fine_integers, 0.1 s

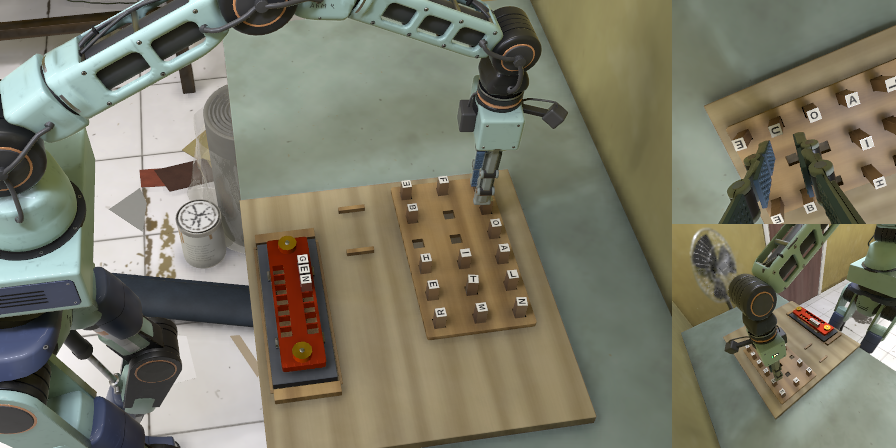R 675 64 97, -1 0 -100, -12 -99 1, 26. Base. Camera 324 -823 1162, 9 62 -78, 99 -15 0
67542,6409,9715,31309,-1893,-225,2598,0,0,0

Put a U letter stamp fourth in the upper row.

68718,6841,9115,31416,-1075,62,2599,-10,0,0
